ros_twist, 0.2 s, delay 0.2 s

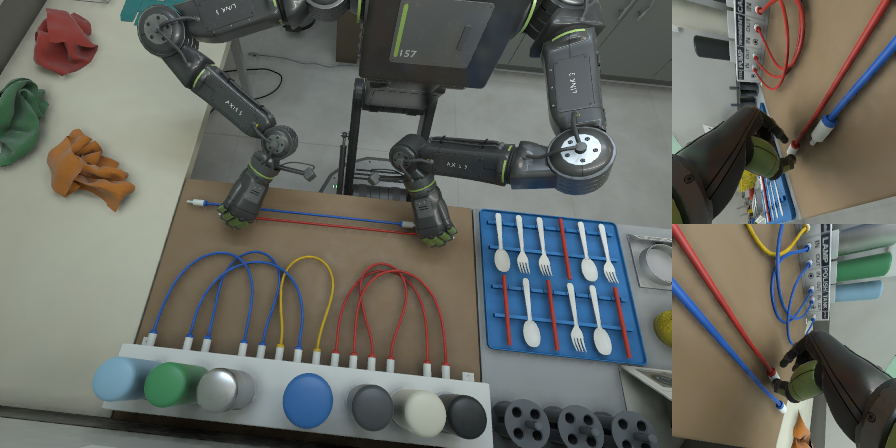R 383 -405 23, 0 -64 -77, 100 0 0, 10, tips 15 29 125, 15 65 126, 6 44 74, -10 40 66, -22 39 59. L 381 86 22, 0 64 -77, -100 1 1, 10, tips 15 -29 124, 15 -65 125, 7 -43 74, -9 -40 66, -22 -39 59. Base. Camera 724 -156 810, -40 -1 -92, -9 100 3

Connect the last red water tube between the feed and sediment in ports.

right_twist: {linear: {x: 0.002, y: 0.000, z: -0.009}, angular: {x: 0.00, y: 0.00, z: 0.00}}
right_gripper: {position: 0.010}
right_thumb: {thumb_x: 0.000, thumb_y: 0.000, thumb_z: 0.000}
right_index: {index_x: 0.000, index_y: 0.000, index_z: 0.000}
right_middle: {middle_x: 0.000, middle_y: 0.000, middle_z: 0.000}
right_ring: {ring_x: 0.000, ring_y: 0.000, ring_z: 0.000}
right_little: {little_x: 0.000, little_y: 0.000, little_z: 0.000}
left_twist: {linear: {x: 0.001, y: 0.001, z: -0.007}, angular: {x: 0.00, y: 0.00, z: 0.00}}
left_gripper: {position: 0.010}
left_thumb: {thumb_x: 0.000, thumb_y: 0.000, thumb_z: 0.000}
left_index: {index_x: 0.000, index_y: 0.000, index_z: 0.000}
left_middle: {middle_x: 0.000, middle_y: 0.000, middle_z: 0.000}
left_ring: {ring_x: 0.000, ring_y: 0.000, ring_z: 0.000}
left_little: {little_x: 0.000, little_y: 0.000, little_z: 0.000}
cmd_vel: {linear: {x: 0.000, y: 0.000}, angular: {z: 0.00}}
